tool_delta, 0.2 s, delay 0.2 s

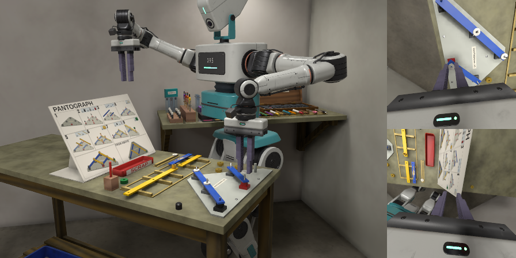R -294 97 1498, 0 100 0, -84 0 54, 31. L 159 362 1032, 0 100 0, -85 0 52, 20. Base. Camera 435, 0 22 98, 100 2 0

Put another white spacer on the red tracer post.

R500500500 L501501504500500500480 B500500500
